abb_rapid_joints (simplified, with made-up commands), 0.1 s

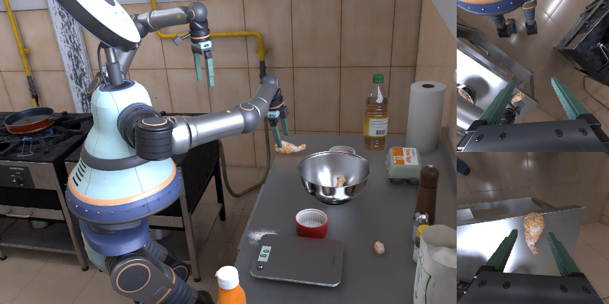R joints 81 -5 -77 41 -114 82 -79, 604 6 61, 22 3 -98, 80 56 20, 65. L joints 131 33 -99 99 -54 99 -114, 376 128 313, 0 0 -100, 0 100 0, 80. Torso joints 345. Camera -263 -1259 799, 40 80 -45, 87 -49 -9
T_ROB_R: MoveAbsJ [80.9,-4.7,-77.4,41.3,-113.7,81.7,-79.0], v10, fine, tool0;
T_ROB_R: g_MoveTo 65.0;
T_ROB_L: MoveAbsJ [130.7,33.3,-98.7,99.1,-54.3,98.7,-114.1], v10, fine, tool0;
T_ROB_L: g_MoveTo 80.0;
Set_torso [344.8];

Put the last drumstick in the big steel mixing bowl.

T_ROB_R: MoveAbsJ [78.7,-7.5,-78.4,35.1,-114.3,77.6,-81.6], v300, fine, tool0;
T_ROB_R: g_MoveTo 62.1;
